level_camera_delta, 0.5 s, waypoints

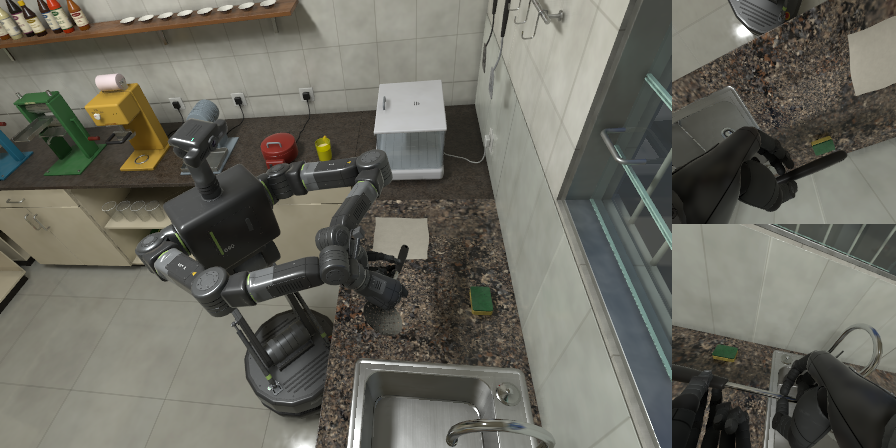R 19 876 560, 13 95 28, 91 0 -42, 0, tips 18 35 106, 20 53 108, 6 45 63, -10 43 56, -22 42 51. L 37 887 663, 95 31 9, 30 -95 12, 14, tips 15 -31 125, 23 -60 126, 6 -60 125, -10 -40 66, -22 -39 59. Camera 1206, -11 72 69, 99 15 0

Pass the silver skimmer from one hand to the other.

R500500501t502511494i501489492m500500500r500500500l501500501 L500500501500500500486t500490498i500508499m500506499r500500498l501500499
